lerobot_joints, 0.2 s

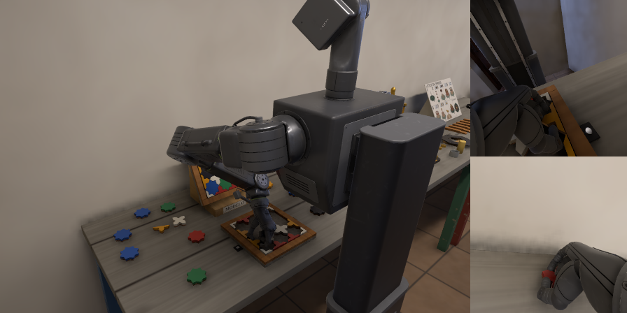R joints 58 46 -90 49 82 -15 45, 644 -399 5, 19 36 -91, 88 -47 0, 6, tips 15 25 90, 15 51 91, 6 37 60, -8 33 54, -18 33 48. L joints 76 8 -128 100 111 -71 -85, 230 77 17, -3 41 -91, 100 6 0, 17, tips 14 -19 91, 14 -60 92, 6 -36 62, -8 -34 53, -18 -33 48. Torso joints 802. Base. Camera -377 618 695, 73 -55 -41, -60 -80 0
{"right_j1.pos": 58.3, "right_j2.pos": 45.9, "right_j3.pos": -90.3, "right_j4.pos": 48.6, "right_j5.pos": 82.1, "right_j6.pos": -15.1, "right_j7.pos": 44.8, "right_grip.pos": 7, "right_thumb_x.pos": 14.6, "right_thumb_y.pos": 25.3, "right_thumb_z.pos": 89.8, "right_index_x.pos": 15.1, "right_index_y.pos": 50.8, "right_index_z.pos": 91.2, "right_middle_x.pos": 5.6, "right_middle_y.pos": 36.6, "right_middle_z.pos": 59.8, "right_ring_x.pos": -8.0, "right_ring_y.pos": 33.5, "right_ring_z.pos": 53.6, "right_little_x.pos": -17.8, "right_little_y.pos": 32.9, "right_little_z.pos": 48.1, "left_j1.pos": 76.2, "left_j2.pos": 7.8, "left_j3.pos": -128.4, "left_j4.pos": 100.2, "left_j5.pos": 110.7, "left_j6.pos": -71.3, "left_j7.pos": -85.0, "left_grip.pos": 21, "left_thumb_x.pos": 14.0, "left_thumb_y.pos": -18.5, "left_thumb_z.pos": 90.8, "left_index_x.pos": 14.2, "left_index_y.pos": -60.1, "left_index_z.pos": 92.0, "left_middle_x.pos": 5.6, "left_middle_y.pos": -36.2, "left_middle_z.pos": 61.6, "left_ring_x.pos": -8.5, "left_ring_y.pos": -34.5, "left_ring_z.pos": 52.7, "left_little_x.pos": -18.4, "left_little_y.pos": -33.3, "left_little_z.pos": 48.3, "t1.pos": 801.6, "forward.pos": 0.0, "left.pos": 0.0, "turn_left.pos": 0.0}

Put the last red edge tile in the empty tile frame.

{"right_j1.pos": 59.5, "right_j2.pos": 47.5, "right_j3.pos": -90.8, "right_j4.pos": 51.4, "right_j5.pos": 78.6, "right_j6.pos": -16.1, "right_j7.pos": 48.9, "right_grip.pos": 0, "right_thumb_x.pos": 14.6, "right_thumb_y.pos": 31.3, "right_thumb_z.pos": 87.8, "right_index_x.pos": 16.2, "right_index_y.pos": 44.6, "right_index_z.pos": 88.3, "right_middle_x.pos": 5.6, "right_middle_y.pos": 36.6, "right_middle_z.pos": 57.7, "right_ring_x.pos": -8.1, "right_ring_y.pos": 33.5, "right_ring_z.pos": 52.3, "right_little_x.pos": -16.8, "right_little_y.pos": 32.9, "right_little_z.pos": 46.1, "left_j1.pos": 77.4, "left_j2.pos": 8.3, "left_j3.pos": -127.7, "left_j4.pos": 102.0, "left_j5.pos": 111.2, "left_j6.pos": -71.7, "left_j7.pos": -84.0, "left_grip.pos": 21, "left_thumb_x.pos": 14.1, "left_thumb_y.pos": -18.6, "left_thumb_z.pos": 90.8, "left_index_x.pos": 13.8, "left_index_y.pos": -59.9, "left_index_z.pos": 91.2, "left_middle_x.pos": 5.6, "left_middle_y.pos": -36.2, "left_middle_z.pos": 62.0, "left_ring_x.pos": -8.5, "left_ring_y.pos": -34.2, "left_ring_z.pos": 54.0, "left_little_x.pos": -17.5, "left_little_y.pos": -33.1, "left_little_z.pos": 48.9, "t1.pos": 801.7, "forward.pos": -0.2, "left.pos": -0.1, "turn_left.pos": 0.0}
